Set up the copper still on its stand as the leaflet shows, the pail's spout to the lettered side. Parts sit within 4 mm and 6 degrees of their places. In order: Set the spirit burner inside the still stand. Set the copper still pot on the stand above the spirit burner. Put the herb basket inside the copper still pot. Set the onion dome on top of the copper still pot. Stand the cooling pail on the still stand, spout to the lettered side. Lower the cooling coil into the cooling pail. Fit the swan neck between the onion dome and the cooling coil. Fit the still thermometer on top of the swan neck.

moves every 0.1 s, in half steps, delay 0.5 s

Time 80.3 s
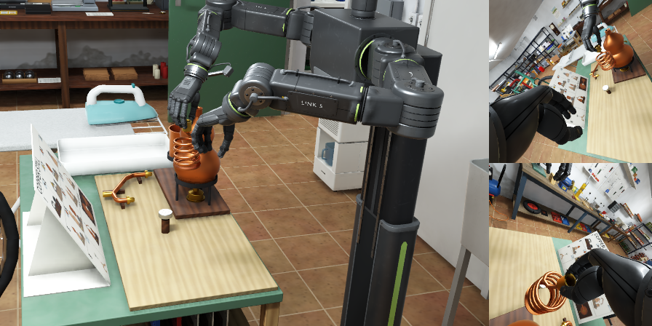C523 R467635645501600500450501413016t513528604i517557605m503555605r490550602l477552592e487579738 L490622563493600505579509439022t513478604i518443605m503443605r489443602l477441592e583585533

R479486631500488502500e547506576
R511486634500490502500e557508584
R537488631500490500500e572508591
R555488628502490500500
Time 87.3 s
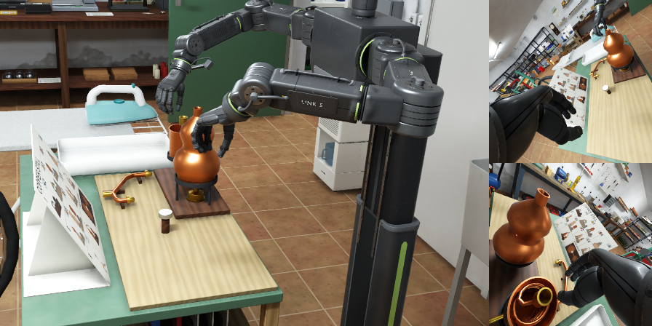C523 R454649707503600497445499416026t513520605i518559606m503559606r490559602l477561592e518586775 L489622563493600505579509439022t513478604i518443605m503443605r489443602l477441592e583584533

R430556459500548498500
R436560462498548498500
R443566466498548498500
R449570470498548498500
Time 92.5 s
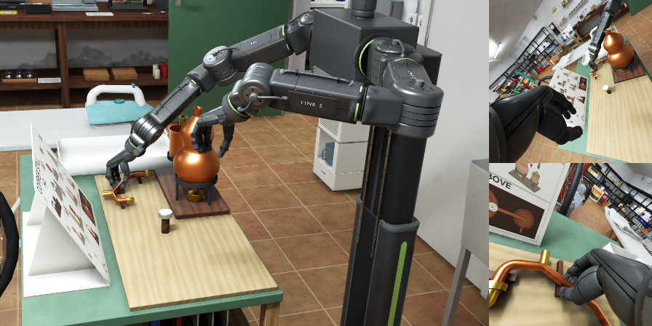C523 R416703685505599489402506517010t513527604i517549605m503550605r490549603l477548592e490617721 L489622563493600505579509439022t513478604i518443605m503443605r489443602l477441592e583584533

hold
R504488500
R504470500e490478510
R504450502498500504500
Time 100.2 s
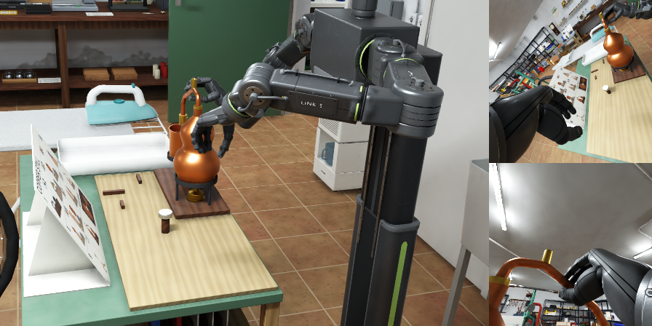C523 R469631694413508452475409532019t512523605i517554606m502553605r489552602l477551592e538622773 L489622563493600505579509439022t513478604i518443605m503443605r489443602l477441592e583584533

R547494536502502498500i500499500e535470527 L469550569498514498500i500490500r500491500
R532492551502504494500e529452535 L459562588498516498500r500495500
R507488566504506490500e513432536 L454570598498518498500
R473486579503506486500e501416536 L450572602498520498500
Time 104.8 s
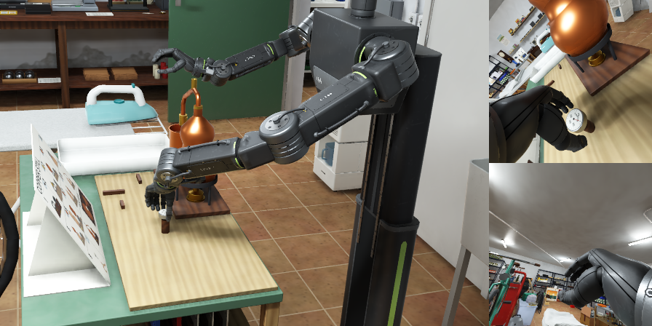C523 R439624741413534464455416530024t512521605i518557606m503557605r489558602l477560591e551607782 L457694627500600500538500408051t513493604i518429605m503429605r489429602l477427591e529621584

Lt500494500i500504500m500504500r500505500l500506500
Lt500489500i500510500m500510500r500510500l500512500
Lt500487500i500512500m500512500r500512500l500513500
Lt500489500i500512500m500511500r500511500l500506500
Lt500497500i500501500m500499500r500504500
Lt501491498i500504498m500498499
Lt502484496i499507498m501499499
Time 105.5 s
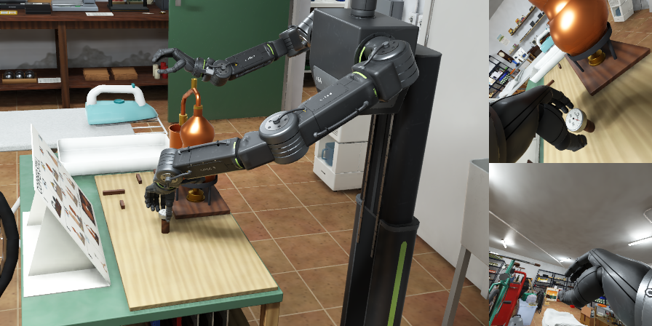C523 R439624740413534464455416530024t512521605i518557606m503557605r489558602l477560591e551607782 L457694627500600500538500408047t513490604i518431606m503431605r489431602l477431591e529621584

Lt502486496m501502499
L504490500t501486497i499513498m500505499r500502500l500503500
L504472500m500506499
L502452500
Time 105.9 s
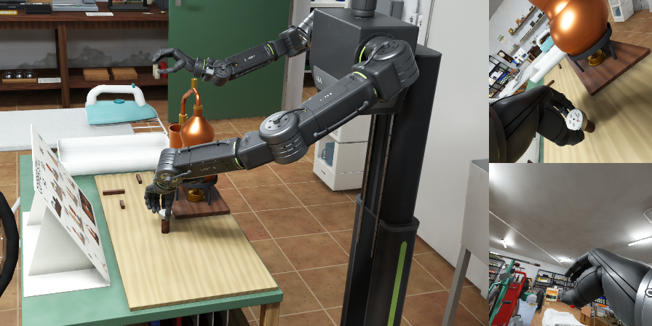C523 R439624740413534464455416530024t512521605i518557606m503557605r489558602l477560591e551607782 L457694627500600500538500408033t512484605i518437606m503439605r489442602l476440591e529621584

L502438498t501485496m500504499
L504424498e495460462
L504408500e494448458
L506392504e492440458
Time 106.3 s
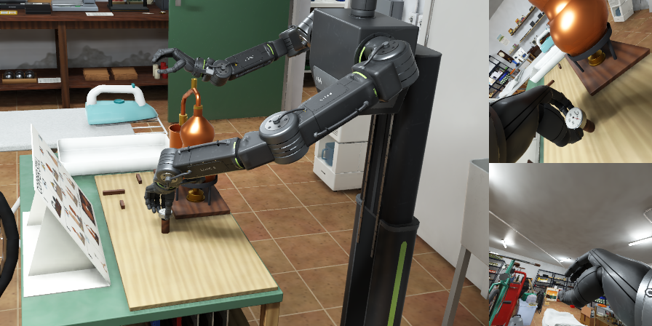C523 R439624740413534464455416530024t512521605i518557606m503557605r489558602l477560591e551607782 L457694627500600500538500408031t513481604i518436606m503439605r489442602l476441591e529621584

L506376510e493434462
L509366516e491430468
L511362526e487430478
L513362534e487430486
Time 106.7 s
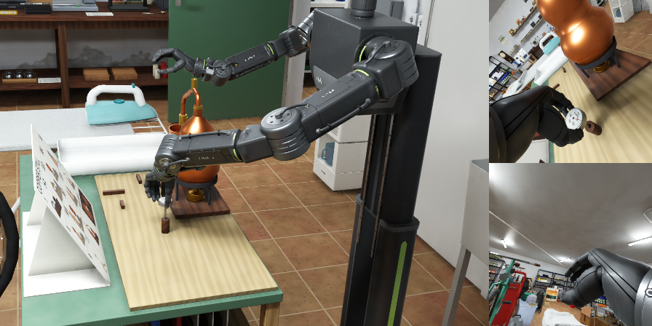C523 R439624740413534464455416530024t512521605i518557606m503557605r489558602l477560591e551607782 L457683627500600500538500408031t513481604i518437606m503440605r489444602l476442591e529617579

L514366542e484428497
L516368551
L518372561
L521378569
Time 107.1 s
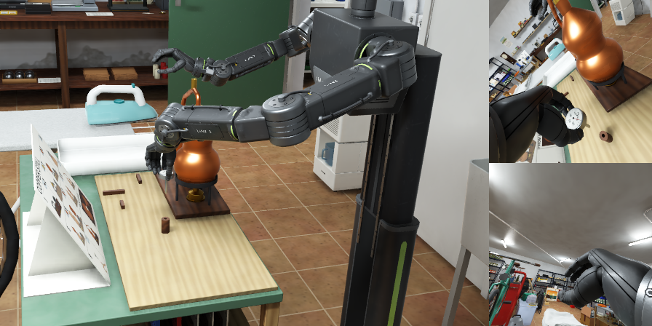C523 R439624740413534464455416530024t512521605i518557606m503557605r489558602l477560591e551607782 L457663629499600500539500408031t512481604i518437606m503440605r489444602l476442591e528606571

L523382575
L525388583
L527394589e478436547
L528400595e476438557
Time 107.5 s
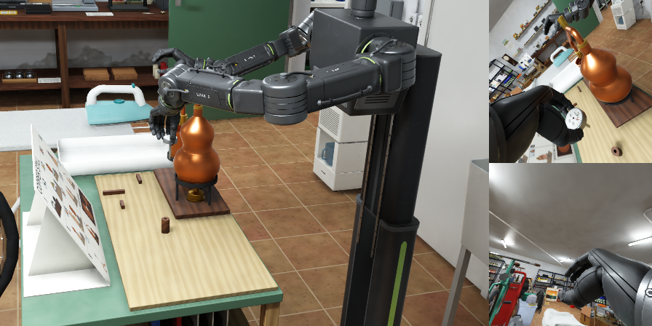C523 R439624740413534464455416530024t512521605i518557606m503557605r489558602l477560591e551607782 L459642636500600500539500408031t512481604i518437606m503440605r489444602l476442591e526594569

L528404599e477438567
L530406601e479442573
L530410603e483446577
L530420601e487448579
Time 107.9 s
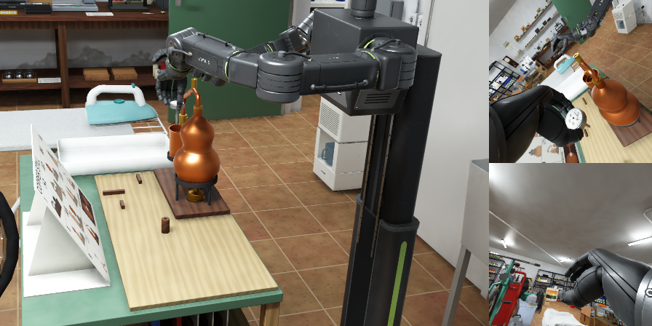C523 R439624740413534464455416530024t512521605i518557606m503557605r489558602l477560591e551608782 L462622649500600500539500408031t512481604i518437606m503440605r489444602l476442591e523584574

L528442591e491448576
L523466575e496456562
L516498547e498476540
L511516524
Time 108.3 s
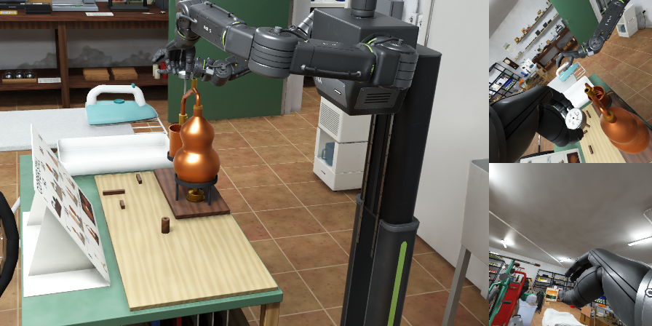C523 R439624740413534464455416530024t512521605i518557606m503557605r489558602l477560591e551607782 L466607666500600500539500408031t512481604i518437606m503440605r489444602l476442591e519573584

L506516508
hold
hold
hold
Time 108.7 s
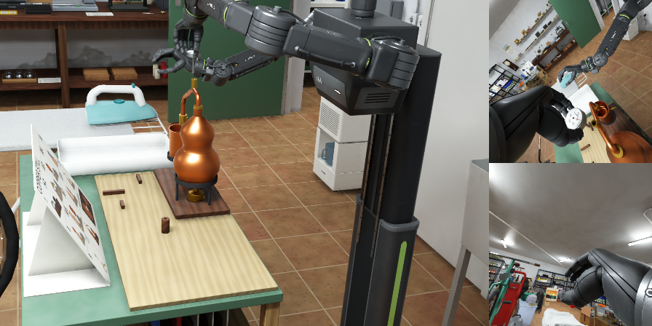C523 R439624741413534464455416530024t512521605i518557606m503557605r489558602l477560591e551607782 L470598681500600500539500408031t512481604i518437606m503440605r489444602l476442591e518564595

hold
hold
hold
L504506494502500498500
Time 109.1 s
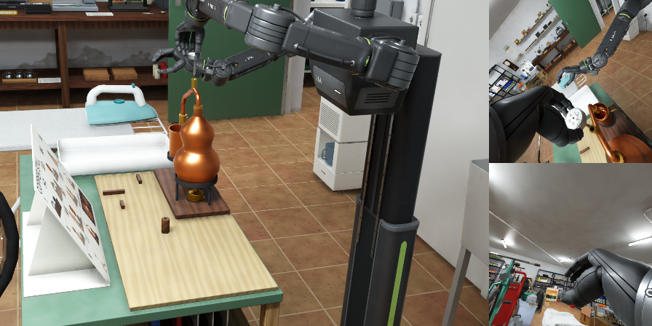C523 R439624740413534464455416530024t512521605i518557606m503557605r489558602l477560591e551607782 L471600683500600500539500408031t512481604i518437606m503440605r489444602l476442591e517564597

L506514492504500498500
L506520492
L504520494
L504524498
L504528498
L504528498
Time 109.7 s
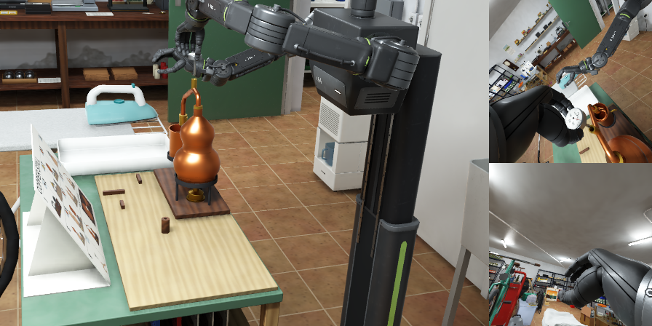C523 R439624741413534464455416530024t512521605i518557606m503557605r489558602l477560591e551607782 L471601683500600500539500408031t512481604i518437606m503440605r489444602l476442591e517564597

L504524498
L504516498
hold
hold
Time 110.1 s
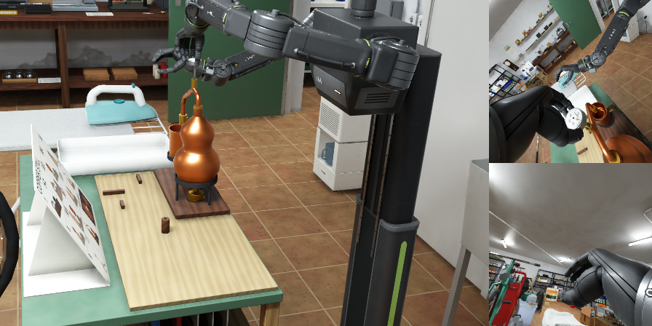C523 R439624740413534464455416530024t512521605i518557606m503557605r489558602l477560591e551607782 L471605682501600502539501408031t512481604i518437606m503440605r489444602l476442591e517566596

hold
hold
hold
hold
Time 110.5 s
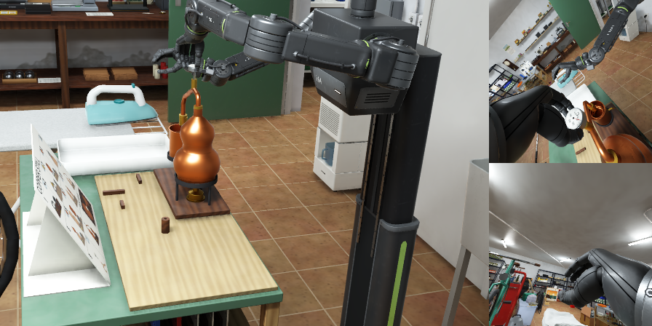C523 R439624740413534464455416530024t512521605i518557606m503557605r489558602l477560591e551607782 L471609682501600502539501408031t512481604i518437606m503440605r489444602l476442591e517569595

Lt501493499i500506499m500502500
Lt499500500i500501500m500501500
Lt500501500i500499500m500499500r500499500l500499500
Lt500501500i500498500m500498500r500498500l500498500
Lt500501500m500498500r500497500l500497500
Lr500498500l500498500
Lt500503500i500498500m500498500r500497500l500497500
Lm500498500
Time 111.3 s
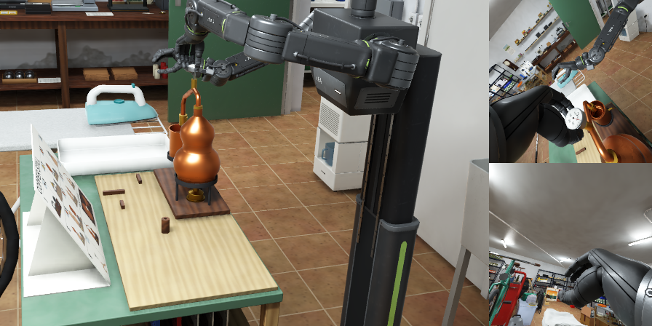C523 R439624740413534464455416530024t512521605i518557606m503557605r489558602l477560591e551607782 L471609682501600502539501408032t512482604i518437606m503440605r489444602l476442591e517569595

Li500499500m500498500r500496500l500495500
Li500501500r500494500l500494500
Lt501505500i500497500m501494500r500491500l501492500
Lt501505500l501495500
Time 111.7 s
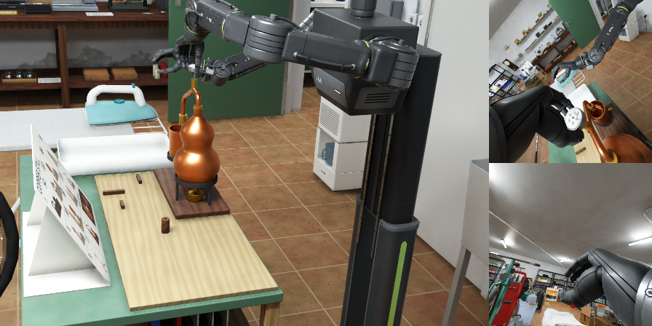C523 R439624740413534464455416530024t512521605i518557606m503557605r489558602l477560591e551607782 L471609682501600502539501408035t512484604i518434606m503437605r489441602l476440591e517569595

Ll501497500
Lt500502500l500497500
Ll500498500
hold
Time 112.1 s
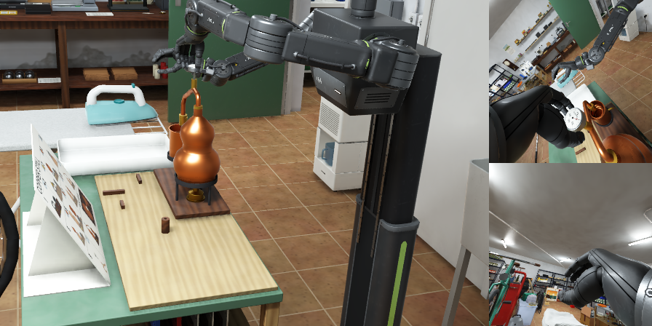C523 R439624740413534464455416530024t512521605i518557606m503557605r489558602l477560591e551607782 L471609682501600502539501408040t512486604i518433606m503435605r489437602l476435592e517569595

L504488498
L504470498
L506454490
L511448476e509472486
